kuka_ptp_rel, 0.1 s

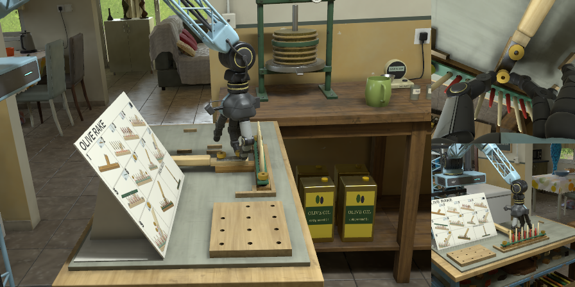R joints 12 60 25 85 -33 42 -87, 819 48 78, 0 0 -100, -40 92 0, 22, tips 0 -24 175, 30 116 163, 0 21 177, -30 110 169. Torso joints 675. Base. Camera 835 -1228 565, -6 94 -34, 100 5 -5

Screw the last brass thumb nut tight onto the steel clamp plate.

PTP_REL {A1 -1.23, A2 -0.34, A3 -1.90, A4 -0.06, A5 2.25, A6 -0.55, A7 6.82}
GRIP(7.7)
SET_thumb({thumb_x 0.0, thumb_y -2.1, thumb_z 0.2})
SET_index({index_x 0.0, index_y 2.5, index_z -1.9})
SET_middle({middle_x 0.0, middle_y 3.8, middle_z 1.0})
SET_ring({ring_x 0.0, ring_y 2.3, ring_z -1.6})
